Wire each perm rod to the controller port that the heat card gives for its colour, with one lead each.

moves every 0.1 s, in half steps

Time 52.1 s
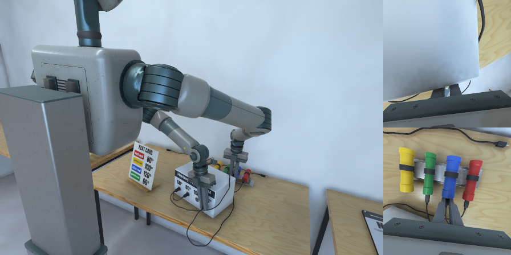C519 R567672522500600499590499456011e566560451 L522672457515598486571480433011e448573511

R495496496503500501500 L495498496499500498500
R494496494 L494498494
R494496494 L494498494
L495498496500500500500
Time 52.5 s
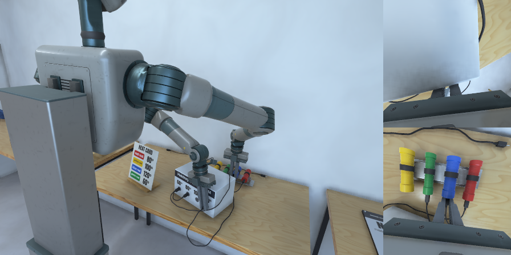C519 R567672522500600500590500456011e568559450 L522672457515598486572479433011e448573512

R495496496500500500500
hold
hold
hold
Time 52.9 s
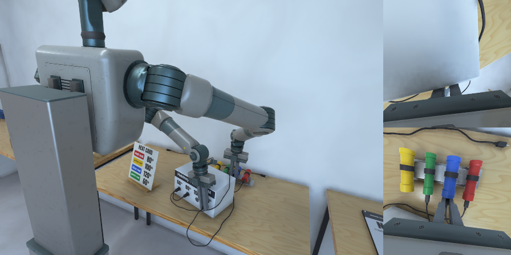C519 R567672522500600500590500456011e568559449 L522672457515598486572479433011e448573512

L496498498500500500510
L496498498500500500507
L493498497
L492498495
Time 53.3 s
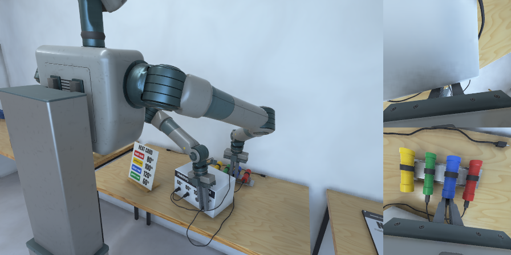C519 R567672522500600500590500456011e568559449 L522672456515598486572479433018e448573512

L492498495
hold
hold
L496498498500500500497
